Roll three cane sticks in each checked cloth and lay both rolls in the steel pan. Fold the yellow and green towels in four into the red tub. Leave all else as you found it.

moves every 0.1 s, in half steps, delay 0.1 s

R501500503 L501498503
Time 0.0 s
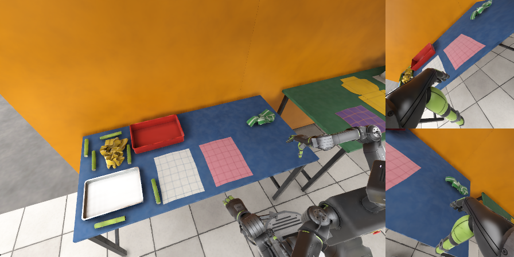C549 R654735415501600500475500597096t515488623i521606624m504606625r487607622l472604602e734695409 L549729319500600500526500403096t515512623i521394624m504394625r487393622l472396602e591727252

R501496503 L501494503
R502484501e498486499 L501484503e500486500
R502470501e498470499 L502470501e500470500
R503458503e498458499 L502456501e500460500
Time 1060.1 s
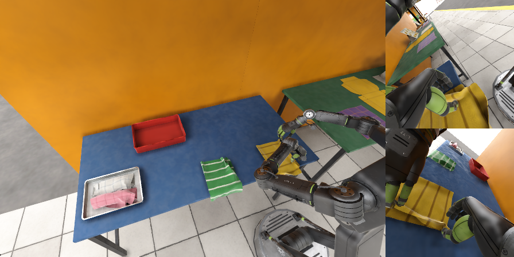C549 R662760456500600492401499489030t515524624i521569625m504569626r487570622l472571609e748699427 L665763413504600495406502466037t515479624i521427625m504428625r488427621l472425609e588715356

L499500502501500496500
L496500509503500493500
L494502515503500486500
L493506519505502483500
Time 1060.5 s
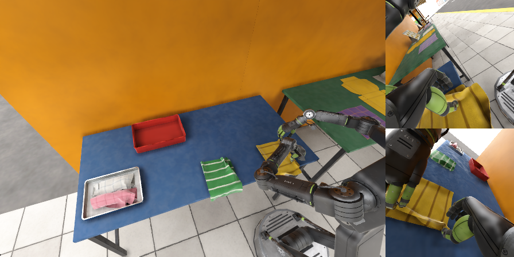C549 R662760456499600492401499489030t515524624i521569625m504569626r487570622l472571609e748699427 L665764415508600496406506466037t515479624i521427625m504428625r488427621l472425609e588715355

L494512515507502481500
L497512514507502481500
L498516510507502483500
L500518506505502487500
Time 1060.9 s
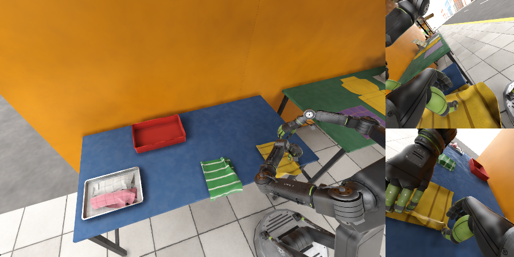C549 R662760456499600492401499489030t515524624i521569625m504569626r487570622l472571609e748699427 L664766419522598500407521468037t515479624i521427625m504428625r488427621l472425609e589719352

L501520503
L502518501501500498500
L503516499
L501510498
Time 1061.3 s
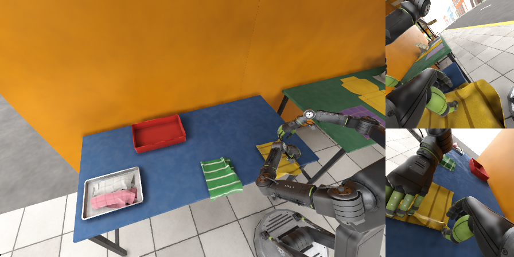C549 R662760456499600492401499489030t515524624i521569625m504569626r487570622l472571609e748699427 L664771419526596501408525469037t515479624i521427625m504428625r488427621l472425609e591723350

L501504498
hold
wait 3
L499500497
hold
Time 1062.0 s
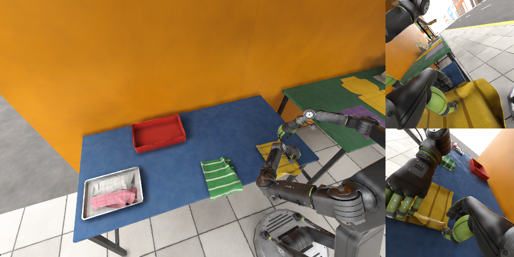C549 R662760456499600492401499489030t515524624i521569625m504569626r487570622l472571609e748699427 L665772420526596501408525469037t515479624i521427625m504428625r488427621l472425609e592723350

L499502497
hold
L501502498
hold
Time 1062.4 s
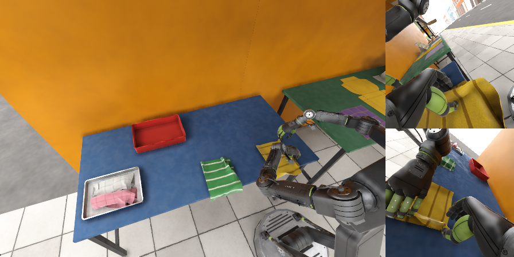C549 R662760456499600492401499489030t515524624i521569625m504569626r487570622l472571609e748699427 L664773420526596501408525469037t515479624i521427625m504428625r488427621l472425609e592724350

hold
hold
L497498497
L491500495
L488500493
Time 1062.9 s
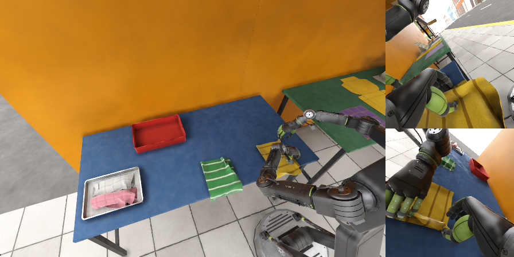C549 R662760456499600492401499489030t515524624i521569625m504569626r487570622l472571609e748699427 L664773420526596501408525469037t515479624i521427625m504428625r488427621l472425609e592724350

L485500494
L485502494
L488502493
L488502493
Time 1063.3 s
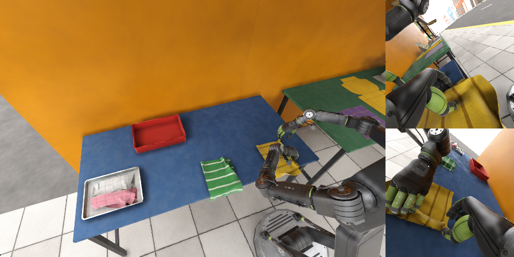C549 R662760456499600492401499489030t515524624i521569625m504569626r487570622l472571609e748699427 L661774419526596501408525469034t515477624i521427625m504428625r488427621l472425609e591724349

L485502494
L483502493t500504500
L485502494t500505501
L486500492
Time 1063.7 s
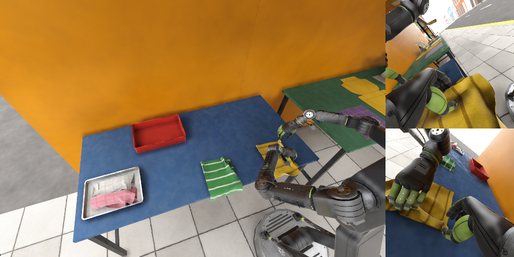C549 R662760456499600492401499489030t515524624i521569625m504569626r487570622l472571609e748699427 L658774418526596501408525469033t515475624i521427625m504428625r488427621l472425609e589724347

L486502492t499506501
L488502493t499506501
hold
Lt500507501
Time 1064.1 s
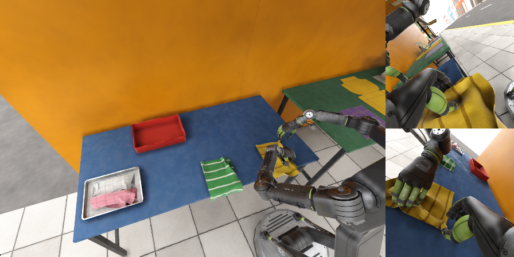C549 R662760456499600492401499489030t515524624i521569625m504569626r487570622l472571609e748699427 L656774417526596501408525469034t515477624i521427625m504428625r488427621l472425609e588724346

hold
Lt500507501
Lt500508501
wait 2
L499504497499500504500
L501506496499500508500
L503506497498500512500t499508500
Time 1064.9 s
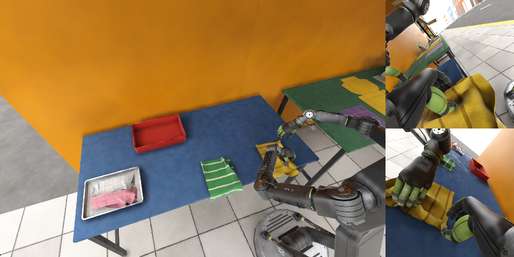C549 R662760456499600492401499489030t515524624i521569625m504569626r487570622l472571609e748699427 L656774417525597501408524469036t515478624i521427625m504428625r488427621l472425609e588723346

L503506497497500514500
L503506497497500514500
L503506497497500514500t500504500r500503500l500504500
L503506497497500514500t501495500i500502500m500501500r500505500l500505500
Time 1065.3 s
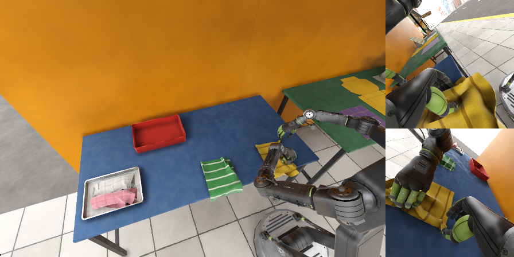C549 R662760456499600492401499489030t515524624i521569625m504569626r487570622l472571609e748699427 L657774417515599499406514469038t515480624i521427625m504428625r488427621l472425609e588721350

L501506496497500514500t501488499i500505500m500502500
L503506497498500512500t502484497i500507499m500504499
L505504498497500507500i500506499r500502500l500502500
L503502497498500506500t500495499m500503500r500503500l500503500
